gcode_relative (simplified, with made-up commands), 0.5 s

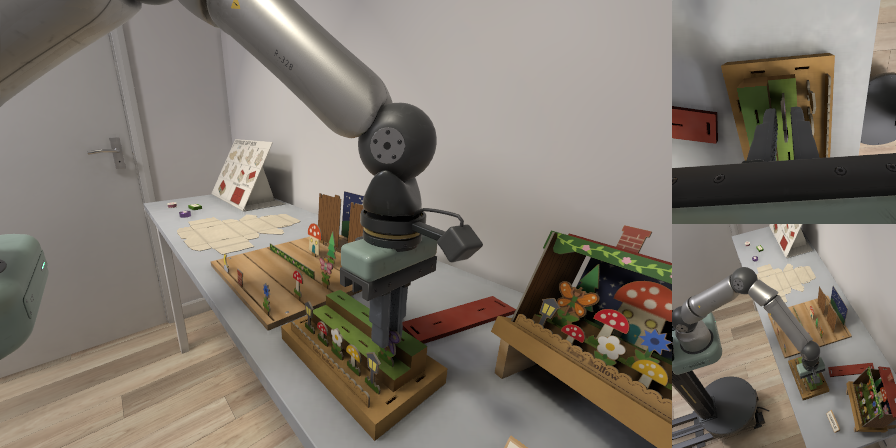R 494 -367 74, 0 0 -100, -100 0 0, 13. Base. Camera 251 -586 315, 58 76 -30, 80 -61 -1

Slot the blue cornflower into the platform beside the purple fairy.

G91 G1 X-4.8 Y19.1 Z67.5
